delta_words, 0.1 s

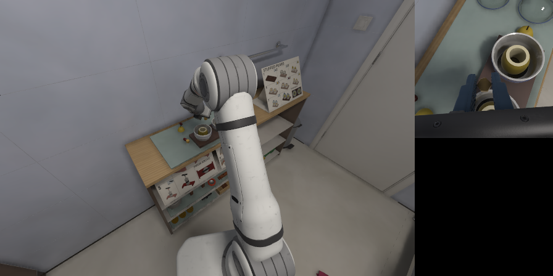R -10 532 720, 27 77 57, 90 0 -43, 20. Camera 1472, 0 70 72, 100 0 0

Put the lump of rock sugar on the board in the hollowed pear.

R right 48 down 2 away 14 ccw 5 close 2
